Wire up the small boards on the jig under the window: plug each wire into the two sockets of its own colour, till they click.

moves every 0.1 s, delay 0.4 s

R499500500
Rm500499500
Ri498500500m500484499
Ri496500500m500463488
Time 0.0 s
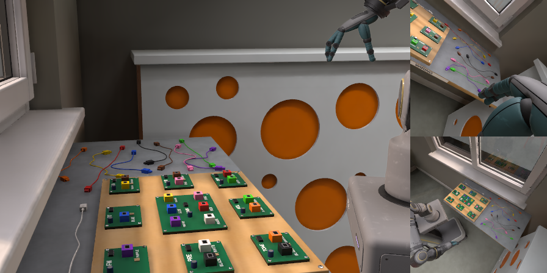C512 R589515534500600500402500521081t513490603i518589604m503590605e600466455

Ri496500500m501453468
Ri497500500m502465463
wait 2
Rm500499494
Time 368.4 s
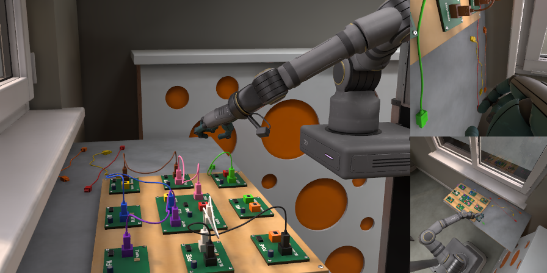C512 R505564524491571570401496490012t514522590i514557591m506536562e604494503

hold
hold
hold
R499500501
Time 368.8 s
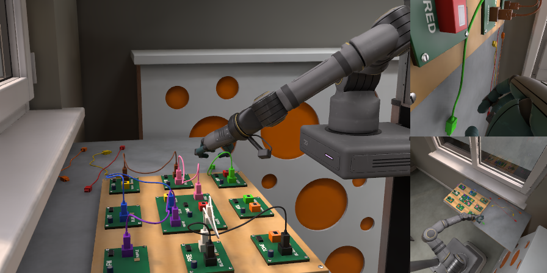C512 R505575524490568573401500487012t514522590i514557591m506536562e602500500

hold
R499500502
R499502504497499500500
R499505508493499500500
R499508512490499500500
R498510514489499500500
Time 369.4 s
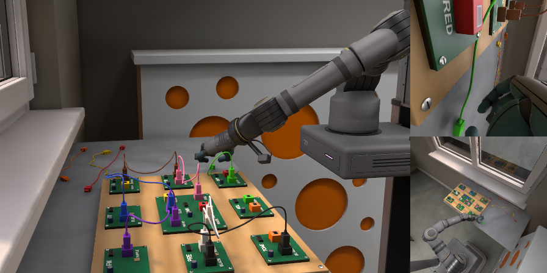C512 R505577524490568573401500487012t514522590i514557591m506536562e601502499

R498511513
R498510510494499500500
R499510508
R499508506
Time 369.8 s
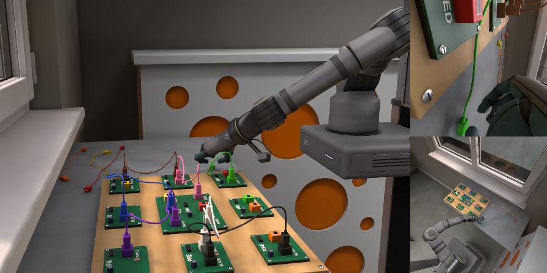C512 R505579526490572568401499486012t514522590i514557591m506536562e601501499

R499506505
hold
hold
hold
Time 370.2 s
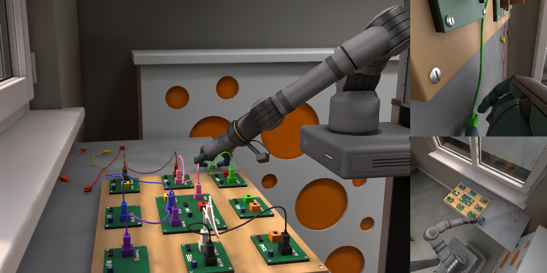C512 R504582529489576563401498485012t514522590i514557591m506536562e599500500

hold
hold
R500501501
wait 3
Rt501504501i501495501
hold
hold
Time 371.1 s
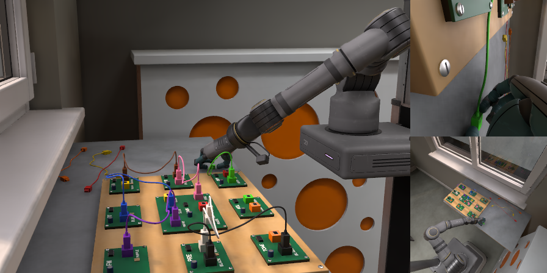C512 R504584530489577563401498485012t514522590i514557591m506536562e598501499

Rt501503500i501494500
hold
Ri500494500
Rt500498499i500499499
Rt501501498i501496497
